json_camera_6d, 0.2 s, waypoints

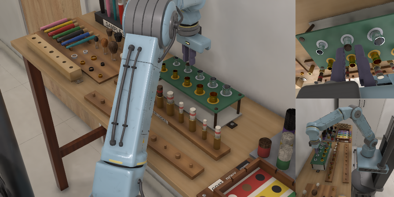R 118 -121 1240, 5 80 60, 62 44 -65, 16. Base. Camera 765, -5 -80 -60
{"arm": {"position": [0.118, -0.121, 1.240], "rotation": [0.782, -0.405, 0.474, 0.621, 0.442, -0.647], "gripper": 0.016}, "base": [0.000, 0.000, 0.000]}

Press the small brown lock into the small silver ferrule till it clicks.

{"arm": {"position": [0.123, -0.118, 1.233], "rotation": [0.778, -0.406, 0.479, 0.626, 0.443, -0.642], "gripper": 0.016}, "base": [0.000, 0.000, 0.000]}
